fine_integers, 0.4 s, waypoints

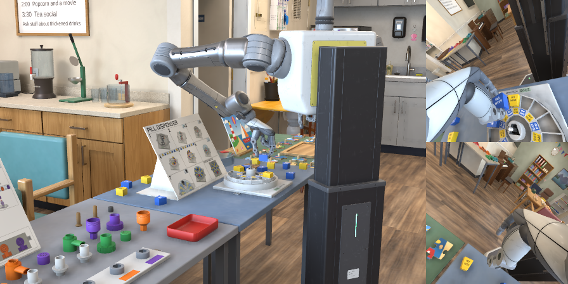R 486 -239 202, 0 0 -100, -72 -69 0, 35, tips 13 15 134, 16 86 135, 7 47 80, -11 43 71. L 308 89 138, -1 1 -100, 44 90 1, 18, tips 15 -26 134, 17 -72 135, 7 -48 68, -11 -46 60. Base. Camera -1527 1079 600, 90 -38 -20, -39 -92 0
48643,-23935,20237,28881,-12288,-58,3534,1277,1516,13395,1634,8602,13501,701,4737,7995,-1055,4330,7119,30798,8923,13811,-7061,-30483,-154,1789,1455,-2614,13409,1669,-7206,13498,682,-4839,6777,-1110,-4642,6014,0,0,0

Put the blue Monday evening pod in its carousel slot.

48556,-23909,20290,28885,-12294,-61,3532,1303,1488,13396,1636,8618,13502,703,4739,8005,-1055,4363,7050,30471,6067,9914,-6919,-30626,-1,268,1540,-3820,13112,1809,-6083,13217,684,-4823,6752,-1106,-4560,6081,4,-3,-6
